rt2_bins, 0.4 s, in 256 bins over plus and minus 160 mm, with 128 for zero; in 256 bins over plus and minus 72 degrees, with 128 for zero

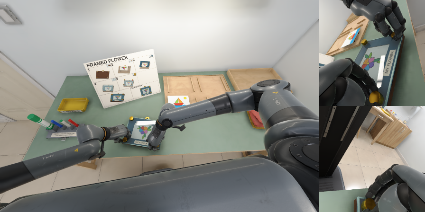R 300 -26 801, 0 1 -100, -67 74 1, 16, tips 17 28 123, 25 62 124, 6 59 124, -14 43 56. L 361 149 800, -1 0 -100, -46 89 0, 14, tips 16 -29 123, 25 -63 125, 6 -56 124, -14 -43 56. Base. Head -9 57. Camera 120 -11 1470, 54 -8 -84, -16 -99 0

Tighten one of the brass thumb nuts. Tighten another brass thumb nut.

0 128 128 130 128 127 105 254 129 134 124 128 125 126 128 125 126 128 128 128 128 128 128 128 128 128 255 129 128 128 128 128 128 128 128 128 128 128 128 128 128 128 128 128
